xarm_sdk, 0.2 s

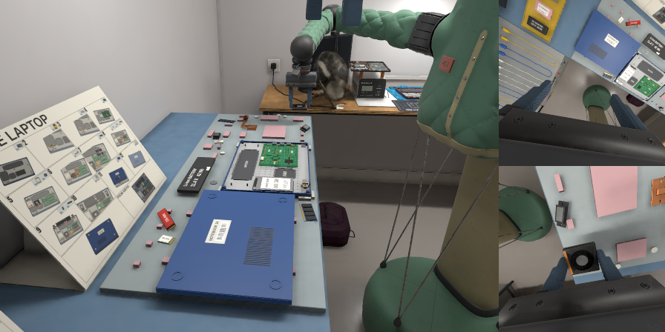R 506 -348 86, 0 0 -100, 95 -30 0, 55. L 739 459 447, 0 0 -100, 0 -100 0, 110. Base. Camera 922 910 467, -15 -89 -44, -98 18 -1
right.set_servo_cartesian([505.7, -347.9, 85.9, -179.9, 0.0, 72.5])
right.set_gripper_position(424)
left.set_servo_cartesian([738.7, 459.3, 446.8, -179.9, 0.1, 0.1])
left.set_gripper_position(850)
base.move(0.0, 0.0, 0.0)

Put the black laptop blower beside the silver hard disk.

right.set_servo_cartesian([528.2, -299.7, 87.4, -179.8, 0.0, 72.6])
right.set_gripper_position(348)
left.set_servo_cartesian([740.5, 460.6, 445.4, -180.0, 0.2, 0.1])
